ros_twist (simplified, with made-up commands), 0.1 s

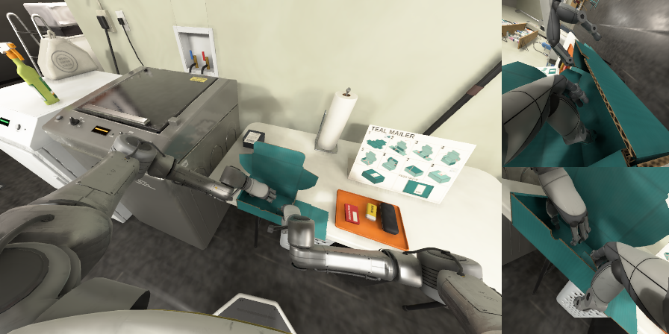R 481 -61 779, 4 5 -100, 100 3 4, 60, tips 12 13 134, 25 90 135, 7 89 135, -11 95 131. L 604 48 762, 40 -13 -91, 17 98 -7, 59, tips 13 -14 134, 25 -88 135, 7 -88 135, -11 -89 131. Base. Head 11 46. Camera 131 16 1466, 68 13 -72, 19 -98 0

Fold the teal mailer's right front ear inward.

right_twist: {linear: {x: -0.021, y: 0.030, z: 0.000}, angular: {x: -0.07, y: 0.03, z: -0.10}}
right_gripper: {position: 0.059}
right_thumb: {thumb_x: 0.000, thumb_y: 0.000, thumb_z: 0.000}
right_index: {index_x: 0.000, index_y: 0.000, index_z: 0.000}
right_middle: {middle_x: 0.000, middle_y: 0.000, middle_z: 0.000}
right_ring: {ring_x: 0.000, ring_y: -0.018, ring_z: 0.000}
left_twist: {linear: {x: 0.000, y: 0.000, z: 0.000}, angular: {x: 0.00, y: 0.00, z: 0.00}}
left_gripper: {position: 0.060}
left_thumb: {thumb_x: 0.000, thumb_y: 0.000, thumb_z: 0.000}
left_index: {index_x: 0.000, index_y: 0.000, index_z: 0.000}
left_middle: {middle_x: 0.000, middle_y: 0.000, middle_z: 0.000}
left_ring: {ring_x: 0.000, ring_y: 0.000, ring_z: 0.000}
cmd_vel: {linear: {x: 0.000, y: 0.000}, angular: {z: 0.00}}
head: {pan: 0.00, tilt: 0.00}
